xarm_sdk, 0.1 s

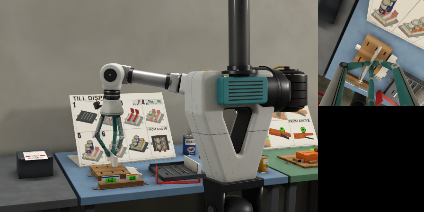R 592 116 899, 1 0 -100, -10 -99 0, 0, tips 0 -8 198, 4 4 199, -4 4 199. Base. Camera -893 672 1298, 89 -44 -14, -45 -89 2
arm.set_servo_cartesian([592.3, 116.3, 899.1, -179.8, -0.4, -5.8])
arm.set_gripper_position(0)
arm.move_thumb(0.0, -8.1, 198.5)
arm.move_index(4.5, 3.6, 198.5)
arm.move_middle(-3.8, 3.6, 198.7)
base.move(0.0, 0.0, 0.0)

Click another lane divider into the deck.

arm.set_servo_cartesian([568.8, 49.2, 903.1, -180.0, 0.0, -5.9])
arm.set_gripper_position(66)
arm.move_thumb(0.0, 6.8, 192.6)
arm.move_index(-14.0, -8.1, 189.3)
arm.move_middle(14.7, -9.3, 189.3)
